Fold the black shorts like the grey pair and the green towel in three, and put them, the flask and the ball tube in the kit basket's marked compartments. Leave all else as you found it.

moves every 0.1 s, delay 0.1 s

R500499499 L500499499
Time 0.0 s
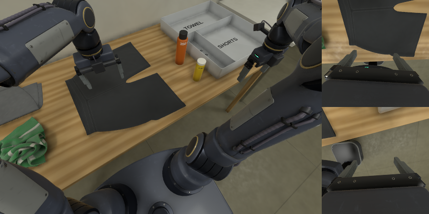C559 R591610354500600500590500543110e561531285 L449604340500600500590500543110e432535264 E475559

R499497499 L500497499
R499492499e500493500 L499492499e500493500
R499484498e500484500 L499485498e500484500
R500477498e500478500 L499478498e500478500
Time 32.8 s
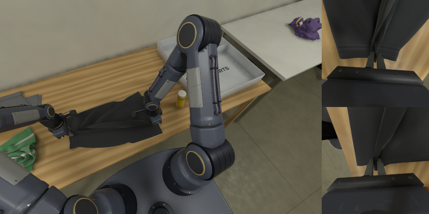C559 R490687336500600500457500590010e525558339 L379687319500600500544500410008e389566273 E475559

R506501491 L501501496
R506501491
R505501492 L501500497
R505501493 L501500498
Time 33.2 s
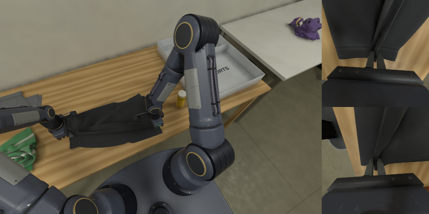C559 R493688332500600501456499590010e522556337 L380688318500600500544500410008e388566273 E475559

R505501494 L501500498
R504500495 L500500498
R503500496
hold
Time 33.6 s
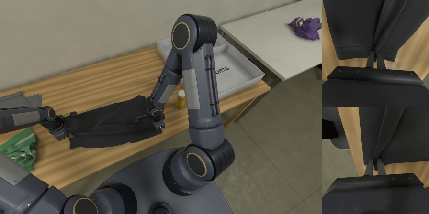C559 R494688330500600501456499590010e521556337 L380689317500600500544500410008e388566273 E475559

L500499500501500500500
hold
hold
hold
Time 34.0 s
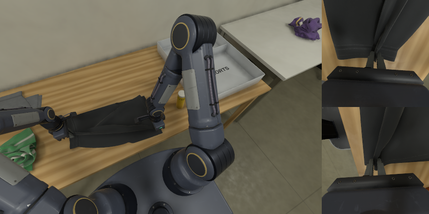C559 R494688330500600501456499590010e521556337 L380689317500600501544500410008e388566272 E475559

R502500499500500500518 L500499500500499500519
hold
hold
hold
hold
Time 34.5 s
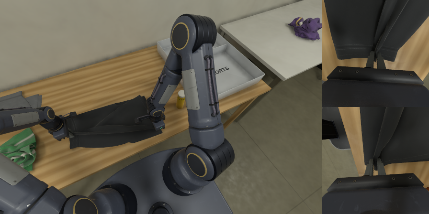C559 R494688330500600501456499590018e521556337 L380689317501600500544500410012e388566272 E475559

hold
R500499500500500500519 L501499499500501500520
hold
hold
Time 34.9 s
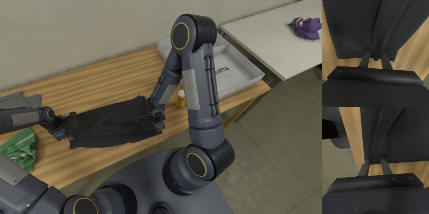C559 R494688330500600501456500590047e521556337 L380688317501600500544500410047e388566272 E475559

hold
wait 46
R501500499500500500518 L501499500500500501519
hold
hold
